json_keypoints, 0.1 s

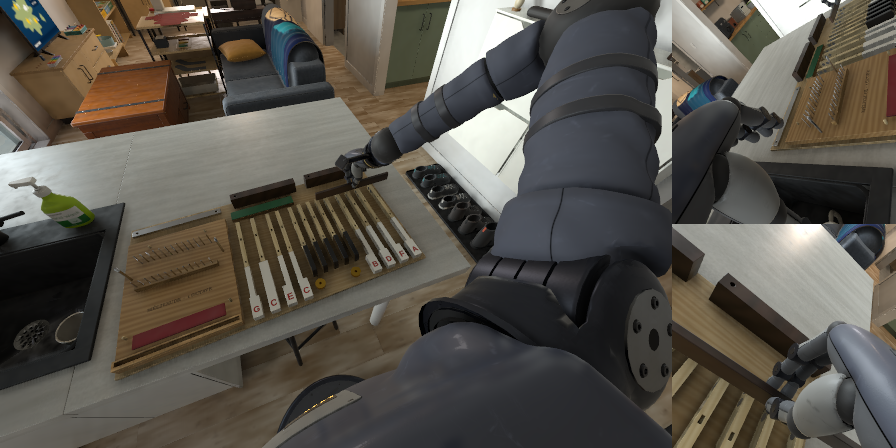R 546 -390 994, 4 -1 -100, 99 -15 4, 3, tips 15 38 124, 24 56 125, 6 56 126, -10 42 56, -22 42 51. L 520 441 1132, 10 -28 -95, -34 89 -30, 96, tips 15 12 123, 21 -106 124, 4 -106 125, -13 -107 122, -28 -104 102. Base. Camera 113 -41 1500, 51 -34 -79, -55 -83 0
{"right": {"points": [541.3, -388.8, 1114.1, 534.4, -388.0, 993.8, 557.3, -391.5, 994.7], "thumb": [15.5, 38.1, 124.3], "index": [23.9, 56.4, 125.0], "middle": [6.0, 56.1, 125.5], "ring": [-10.3, 42.2, 56.3], "little": [-22.0, 42.1, 51.0]}, "left": {"points": [507.7, 474.5, 1246.2, 500.0, 492.7, 1114.4, 540.0, 389.4, 1148.8], "thumb": [15.1, 12.0, 123.1], "index": [21.1, -105.7, 124.2], "middle": [4.0, -106.3, 125.3], "ring": [-12.5, -106.9, 121.6], "little": [-28.1, -104.4, 102.2]}, "base": [0.0, 0.0, 0.000]}

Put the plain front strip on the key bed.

{"right": {"points": [489.8, -408.6, 1116.1, 483.6, -407.8, 995.8, 503.4, -410.1, 996.4], "thumb": [17.2, 52.1, 119.3], "index": [22.6, 50.0, 122.6], "middle": [5.6, 48.7, 122.3], "ring": [-10.6, 42.5, 56.1], "little": [-21.4, 41.4, 51.5]}, "left": {"points": [507.3, 473.9, 1246.5, 499.6, 492.3, 1114.7, 539.6, 388.9, 1149.0], "thumb": [15.0, 12.0, 123.1], "middle": [4.0, -106.2, 125.3]}}
